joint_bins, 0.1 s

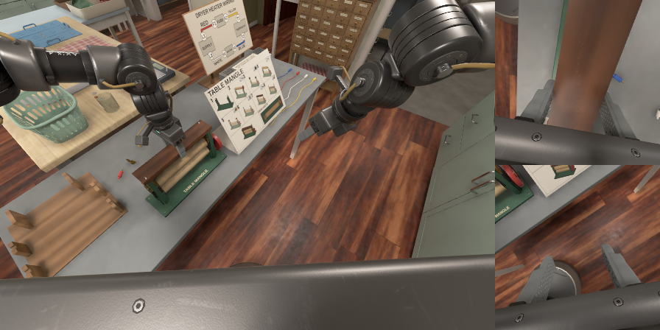R joints 111 42 -102 133 -69 -9 -29, 484 -203 308, 37 21 -91, 49 -87 0, 64. L joints 100 27 -114 97 -69 7 120, 540 223 181, 0 0 -100, 63 77 0, 57. Torso joints 876. Base. Camera 121 -3 693, 56 -3 -83, -5 -100 0

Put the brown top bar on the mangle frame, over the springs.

128 128 128 128 128 128 128 148 128 128 128 128 128 128 128 110 128 128 128 128
